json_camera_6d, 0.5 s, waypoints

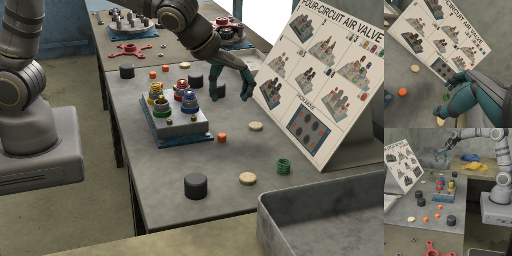R 79 -69 953, 1 87 49, 99 -8 11, 48, tips 13 9 105, 20 70 105, 5 70 106. Base. Camera 562, -2 -87 -49
{"arm": {"position": [0.079, -0.069, 0.953], "rotation": [-0.135, -0.483, 0.865, 0.991, -0.078, 0.111], "gripper": 0.048, "thumb": [0.013, 0.009, 0.105], "index": [0.020, 0.070, 0.105], "middle": [0.005, 0.070, 0.106]}, "base": [0.000, 0.000, 0.000]}

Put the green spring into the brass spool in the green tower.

{"arm": {"position": [0.183, 0.010, 0.930], "rotation": [0.013, -0.489, 0.872, 1.000, -0.016, -0.023], "gripper": 0.049, "thumb": [0.013, 0.008, 0.105], "index": [0.020, 0.070, 0.105], "middle": [0.005, 0.070, 0.106]}, "base": [0.000, 0.000, 0.000]}
